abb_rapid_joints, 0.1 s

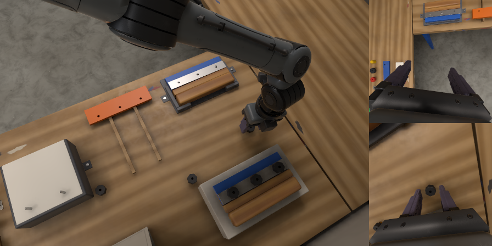R joints 70 33 -125 23 -52 31 -159, 551 -541 893, 0 0 -100, 97 -25 0, 44. L joints 81 23 -86 90 -66 -6 -129, 529 -16 1107, 13 -39 -91, -96 18 -21, 94. Torso joints 579. Base. Camera 225 -660 1552, 21 30 -93, 89 -46 5
T_ROB_R: MoveAbsJ [70.0,33.0,-124.6,22.9,-51.7,31.5,-159.3], vmax, fine, tool0;
T_ROB_R: g_MoveTo 44.3;
T_ROB_L: MoveAbsJ [80.7,22.7,-86.1,89.9,-65.8,-5.6,-129.2], vmax, fine, tool0;
T_ROB_L: g_MoveTo 94.0;
Set_torso [578.6];
Set_base [0.0,0.0,0.0];

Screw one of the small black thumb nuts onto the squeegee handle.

T_ROB_R: MoveAbsJ [68.1,30.8,-127.5,19.2,-49.2,34.8,-157.4], vmax, fine, tool0;
Set_base [0.2,0.1,0.0];
